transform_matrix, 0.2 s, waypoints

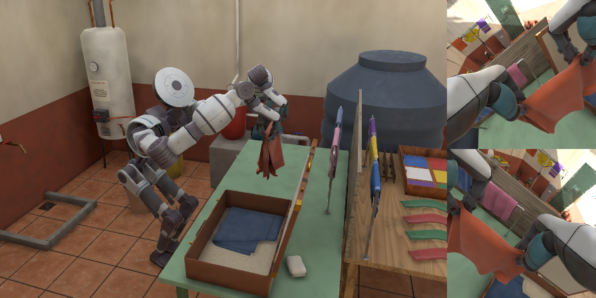R 830 -169 419, -1 0 -100, 95 32 -1, 4, tips 20 37 153, 30 62 155, 5 61 154. L 793 16 422, 0 0 -100, -100 -1 0, 2, tips 21 -41 153, 29 -63 155, 6 -63 153. Base. Camera 1414 -1611 1114, -45 78 -44, 87 49 -2
right matrix: -0.315 0.949 -0.007 0.830 0.949 0.315 -0.001 -0.169 0.001 -0.007 -1.000 0.419; gripper: 0.004; thumb: 0.020 0.037 0.153; index: 0.030 0.062 0.155; middle: 0.005 0.061 0.154
left matrix: 0.011 -1.000 0.004 0.793 -1.000 -0.011 0.000 0.016 0.000 -0.004 -1.000 0.422; gripper: 0.002; thumb: 0.021 -0.041 0.153; index: 0.029 -0.063 0.155; middle: 0.006 -0.063 0.153
base: 0.000 0.000 0.000

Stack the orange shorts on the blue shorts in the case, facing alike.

right matrix: -0.316 0.949 -0.007 0.830 0.949 0.316 -0.001 -0.171 0.001 -0.007 -1.000 0.418; gripper: 0.001; thumb: 0.025 0.070 0.141; index: 0.029 0.040 0.145; middle: 0.007 0.051 0.149
left matrix: -0.002 -1.000 0.003 0.794 -1.000 0.002 0.003 0.016 -0.003 -0.003 -1.000 0.421; gripper: 0.000; thumb: 0.025 -0.074 0.140; index: 0.029 -0.041 0.145; middle: 0.007 -0.055 0.149
base: 0.028 -0.099 0.001
